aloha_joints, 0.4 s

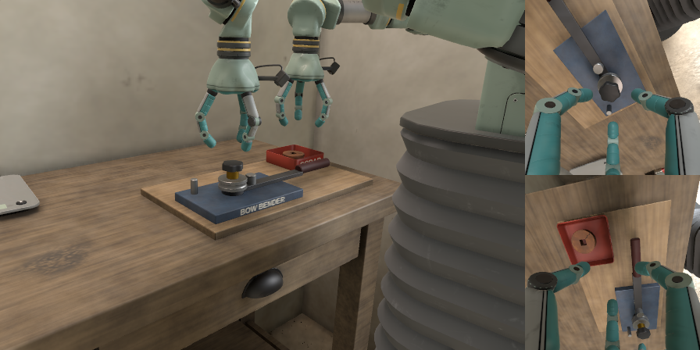R joints 96 33 -95 88 -119 106 69, 555 -177 146, 1 1 -100, -68 74 0, 74, tips 0 -45 146, 39 23 147, -39 23 147. L joints 107 19 -113 89 -99 88 -150, 530 78 142, 0 1 -100, -99 17 0, 63, tips 0 39 146, 34 -21 146, -35 -19 146. Torso joints 417. Base. Camera -9 635 331, 61 -73 -32, -76 -65 3
[1.862, 0.327, -1.973, 1.556, -1.733, 1.531, -2.626, 0.44, 0.000, 0.039, 0.146, 0.034, -0.021, 0.146, -0.035, -0.019, 0.146, 1.672, 0.569, -1.657, 1.538, -2.081, 1.850, 1.205, 0.52, 0.000, -0.045, 0.146, 0.039, 0.023, 0.147, -0.039, 0.023, 0.147, 0.417, 0.000, 0.000, 0.000]

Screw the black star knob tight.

[1.981, 0.475, -1.970, 1.735, -1.711, 1.589, -2.636, 0.45, 0.000, 0.039, 0.146, 0.034, -0.020, 0.146, -0.035, -0.019, 0.146, 1.672, 0.569, -1.658, 1.538, -2.081, 1.850, 1.205, 0.52, 0.000, -0.045, 0.146, 0.038, 0.022, 0.146, -0.039, 0.022, 0.146, 0.417, 0.000, 0.000, 0.000]
